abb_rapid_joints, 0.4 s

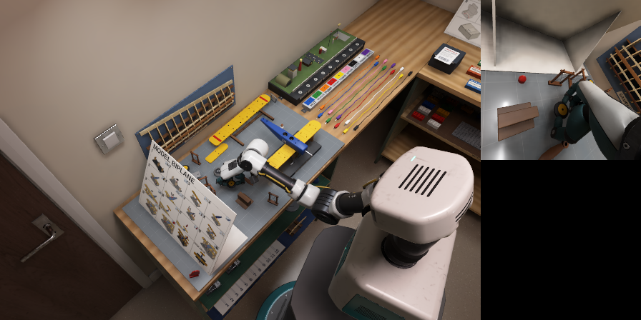R joints 20 9 86 29 -75 -33, 535 -237 884, -1 -1 -100, 84 54 -1, 19, tips 17 24 106, 17 71 108, 6 45 65, -10 42 58, -22 41 53. Torso joints 449. Base. Camera 126 331 2071, 30 -48 -82, -87 -48 -4
MoveAbsJ [20.3,9.5,85.7,28.9,-75.4,-33.2], vmax, fine, tool0;
g_MoveTo 18.6;
Set_thumb [16.9,24.0,106.2];
Set_index [16.8,70.5,107.5];
Set_middle [6.3,44.5,65.5];
Set_ring [-10.3,41.7,58.4];
Set_little [-21.7,41.1,52.9];
Set_torso [449.4];
Set_base [0.0,0.0,0.0];

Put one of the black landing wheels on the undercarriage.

MoveAbsJ [16.6,12.7,101.3,22.9,-84.8,-14.9], vmax, fine, tool0;
g_MoveTo 14.4;
Set_thumb [17.3,27.0,105.7];
Set_index [17.4,67.7,106.4];
Set_middle [6.3,44.5,65.7];
Set_ring [-10.3,41.7,59.3];
Set_little [-21.4,40.9,53.4];
